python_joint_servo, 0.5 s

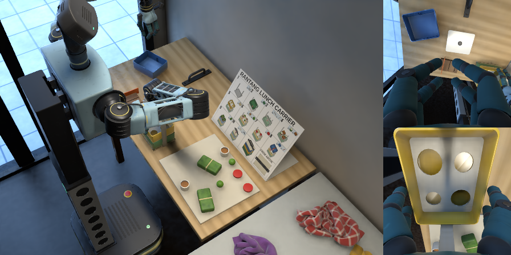R joints 83 13 -118 109 -108 64 -79, 314 -3 911, 0 0 -100, 100 1 0, 112, tips 19 -71 129, 19 71 129, -19 71 129, -19 -71 129. L joints 102 65 -96 105 -84 93 -41, 464 305 1145, 0 0 -100, 17 -99 0, 15, tips 19 15 131, 19 -15 131, -19 -15 131, -19 15 131. Torso joints 831. Base. Camera -182 -1055 2312, 34 53 -78, 84 -54 0
right.servo_j([1.441, 0.235, -2.068, 1.902, -1.892, 1.122, -1.383])
right.gripper.move(0.112)
right.move_thumb(0.019, -0.071, 0.129)
right.move_index(0.019, 0.071, 0.129)
right.move_middle(-0.019, 0.071, 0.129)
right.move_ring(-0.019, -0.071, 0.129)
left.servo_j([1.780, 1.142, -1.674, 1.827, -1.467, 1.628, -0.719])
left.gripper.move(0.015)
left.move_thumb(0.019, 0.015, 0.131)
left.move_index(0.019, -0.015, 0.131)
left.move_middle(-0.019, -0.015, 0.131)
left.move_ring(-0.019, 0.015, 0.131)
torso.move(0.831)
base.move(0.000, 0.000, 0.000)

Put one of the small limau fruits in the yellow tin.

right.servo_j([1.464, 0.245, -2.050, 1.926, -1.870, 1.140, -1.383])
right.move_thumb(0.019, -0.075, 0.125)
right.move_index(0.019, 0.075, 0.126)
right.move_middle(-0.019, 0.075, 0.126)
right.move_ring(-0.019, -0.075, 0.126)
left.move_thumb(0.019, 0.016, 0.131)
left.move_middle(-0.019, -0.015, 0.132)
